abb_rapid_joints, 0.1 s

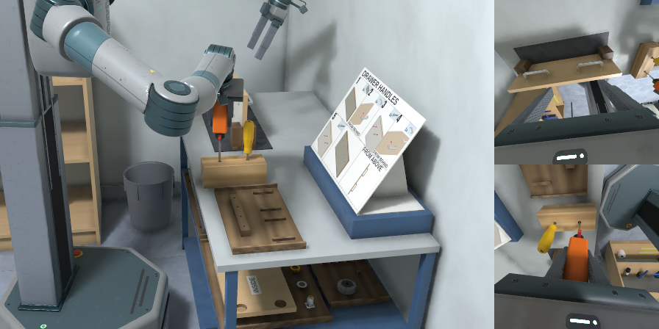R joints 69 44 -82 127 79 -64 -10, 467 -59 196, -1 49 -87, -100 0 0, 42. L joints 91 49 -91 85 110 -106 -130, 563 345 294, -42 -10 -90, 21 -98 1, 120. Torso joints 753. Base. Camera 545 -1739 902, 0 89 -45, 100 1 3
T_ROB_R: MoveAbsJ [69.1,44.1,-82.5,126.6,78.7,-63.9,-10.3], vmax, fine, tool0;
T_ROB_R: g_MoveTo 41.8;
T_ROB_L: MoveAbsJ [90.9,49.2,-91.0,85.2,110.4,-105.7,-129.5], vmax, fine, tool0;
T_ROB_L: g_MoveTo 120.4;
Set_torso [753.4];
Set_base [0.0,0.0,0.0];

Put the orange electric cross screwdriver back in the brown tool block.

T_ROB_R: MoveAbsJ [66.4,44.0,-83.7,125.3,75.8,-62.3,-11.5], vmax, fine, tool0;
T_ROB_R: g_MoveTo 31.5;
